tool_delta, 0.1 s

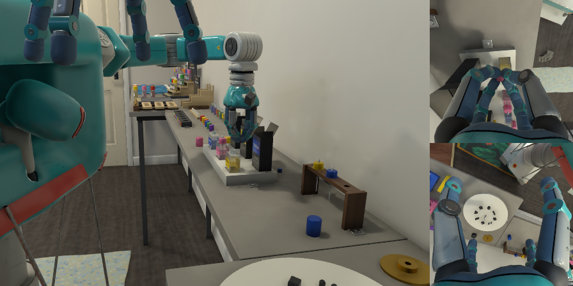R -86 -3 299, 0 100 0, 15 0 99, 126, tips 0 -73 123, 72 0 123, 0 72 123, -72 0 123. L 64 197 817, 0 100 1, -60 0 -80, 7, tips 0 8 123, 10 0 123, 0 -12 124, -10 0 123. Base. Camera 321, 0 25 97, 100 -1 0

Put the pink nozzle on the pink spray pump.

R499500500500500500500 L458466495499500486493t500487493i484500491m500519489r517500490 B500500500
